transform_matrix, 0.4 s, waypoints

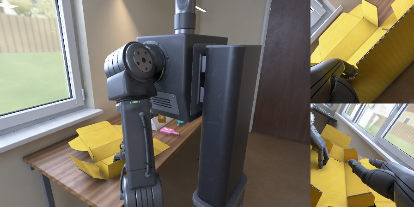R 408 -143 108, 2 35 -94, 54 78 30, 45, tips 61 66 78, 28 119 83, 4 128 86, -18 120 84, -37 100 75. L 324 50 13, 4 0 -100, -97 22 -4, 76, tips 14 3 104, 18 -86 105, 3 -86 105, -10 -86 102, -23 -85 87. Base. Camera -269 504 552, 63 -72 -29, -75 -66 -1
right matrix: -0.840 0.543 0.022 0.408 0.515 0.783 0.347 -0.143 0.171 0.303 -0.938 0.108; gripper: 0.045; thumb: 0.061 0.066 0.078; index: 0.028 0.119 0.083; middle: 0.004 0.128 0.086; ring: -0.018 0.120 0.084; little: -0.037 0.100 0.075
left matrix: -0.219 -0.975 0.042 0.324 -0.976 0.219 -0.005 0.050 -0.005 -0.042 -0.999 0.013; gripper: 0.076; thumb: 0.014 0.003 0.104; index: 0.018 -0.086 0.105; middle: 0.003 -0.086 0.105; ring: -0.010 -0.086 0.102; little: -0.023 -0.085 0.087
base: 0.000 0.000 0.000

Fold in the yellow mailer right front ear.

right matrix: -0.837 0.547 0.021 0.408 0.520 0.782 0.344 -0.143 0.172 0.299 -0.939 0.108; gripper: 0.041; thumb: 0.057 0.073 0.073; index: 0.029 0.122 0.079; middle: 0.005 0.132 0.082; ring: -0.019 0.124 0.079; little: -0.041 0.104 0.069
left matrix: -0.213 -0.977 0.001 0.319 -0.977 0.213 0.003 0.052 -0.003 0.000 -1.000 0.005; gripper: 0.061; middle: 0.003 -0.063 0.105; ring: -0.011 -0.087 0.102; little: -0.024 -0.085 0.088
